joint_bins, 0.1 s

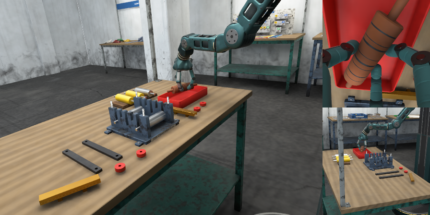R joints 24 31 61 -7 -53 -168, 566 -230 73, 0 1 -100, -83 56 1, 40, tips 0 -38 154, 20 12 153, -20 12 153. Torso joints 823. Base. Camera 101 819 411, 47 -81 -36, -88 -47 -9

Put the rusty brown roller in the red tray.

128 127 127 128 131 129 44 128 128 128 128 128 128 128 128 128 128 128 128 128
